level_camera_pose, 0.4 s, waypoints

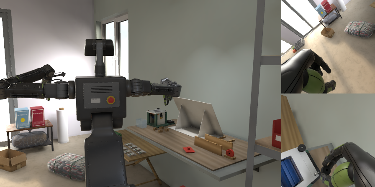R 220 374 2038, -1 100 0, 35 0 94, 17, tips 15 30 124, 24 61 125, 6 63 125, -10 43 56, -22 41 51. L -635 262 1612, -1 100 0, 57 1 -82, 9, tips 15 -29 124, 15 -64 125, 7 -44 74, -10 -40 66, -22 -39 60. Base. Camera 571, 0 14 99, 100 0 0
R555594760499600500535500594017t500500500i500500500m500500500r500500500l500500500 L341566653499600500557501418009t500500500i500500500m500500500r500500500l500500500 B500500500

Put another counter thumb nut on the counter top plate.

R555597759501600500535500594002t501514496i498492498m500493497l501499501 Ll500499499
